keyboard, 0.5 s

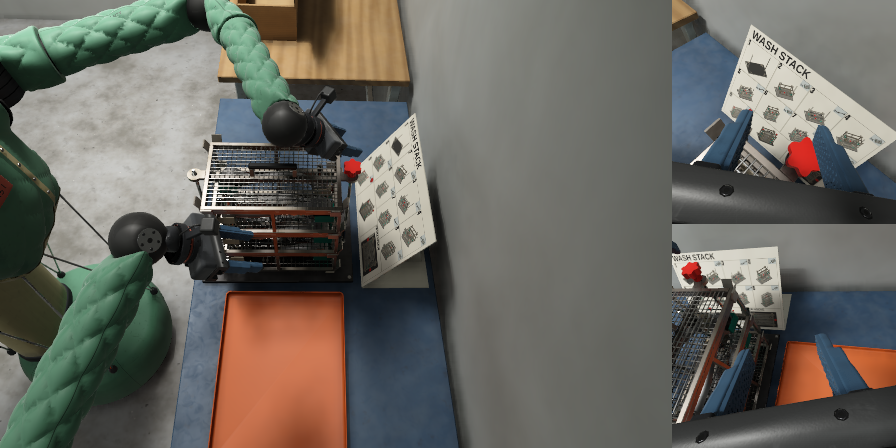R -119 784 427, 74 61 26, 33 0 -94, 60. L 71 813 732, 65 65 40, 53 0 -85, 60. Base. Camera 1221, 5 85 53, 100 -5 0

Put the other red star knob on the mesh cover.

R> w1 L> a47 f26 w102 k5 e1 j7
